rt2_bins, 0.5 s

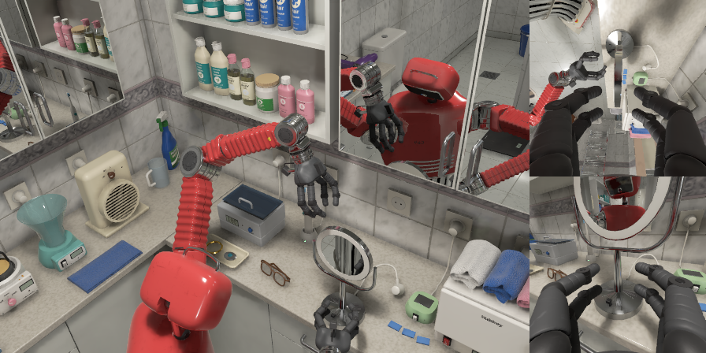R 478 164 116, 35 93 -4, 94 -35 0, 49, tips 18 -33 146, 18 33 147, -18 33 147, -18 -33 146. L 463 296 390, 29 -31 -90, 70 71 -2, 45, tips 18 30 146, 18 -30 147, -18 -30 146, -18 30 147. Camera 253 -789 1281, 4 82 -58, 99 -11 -8

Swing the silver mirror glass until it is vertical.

0 126 123 129 128 128 128 155 128 128 128 128 128 128 128 128 128 128 128 128 126 130 133 128 128 128 165 128 128 128 128 128 128 128 128 128 128 128 128
